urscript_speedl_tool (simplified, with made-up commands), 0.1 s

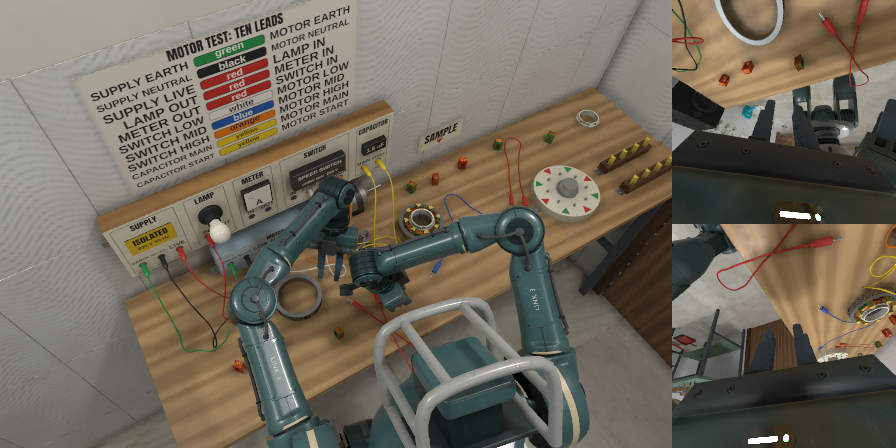R 147 1111 556, 46 87 16, -34 1 94, 26. L -24 1071 589, -9 89 -46, 98 0 -19, 26. Base. Camera 1288, -1 83 56, 100 1 0

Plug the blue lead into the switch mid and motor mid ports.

right: speedl(in_tool([0.000, 0.000, 0.000, 0.00, 0.00, 0.00]), a=5)
right: rq_move(196)
left: speedl(in_tool([0.000, 0.000, 0.000, 0.00, 0.00, 0.00]), a=5)
left: rq_move(196)
set_base([0.031, -0.138, -0.30])
